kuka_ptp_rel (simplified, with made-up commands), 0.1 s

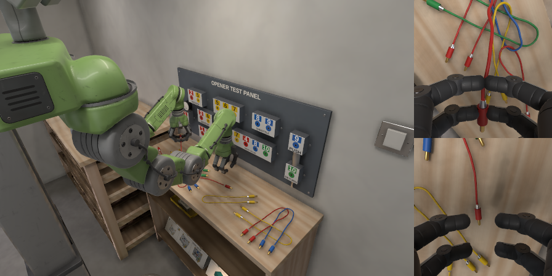R joints -20 28 19 56 133 129 143, 579 -14 98, -1 -1 -100, 98 19 -1, 25, tips 18 -20 130, 18 20 131, -18 20 131, -18 -20 131. L joints 10 17 23 75 114 155 74, 551 284 136, 0 0 -100, -87 50 0, 0, tips 19 8 130, 18 -5 131, -18 -11 129, -18 11 129. Torso joints 752. Base. Camera -50 -664 805, 54 67 -51, 75 -66 -6

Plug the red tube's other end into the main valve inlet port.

R: PTP_REL {A1 -0.16, A2 0.28, A3 -1.72, A4 -0.39, A5 1.73, A6 -2.85, A7 1.25}
